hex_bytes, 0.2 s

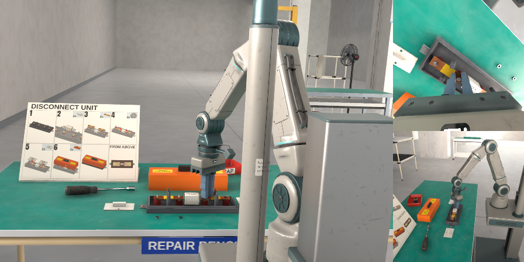R 49 440 1303, 0 100 0, -68 0 -73, 13. Base. Camera 1339, 1 18 98, 100 -4 0

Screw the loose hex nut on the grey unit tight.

8067D480180E80C2DFE18800800800
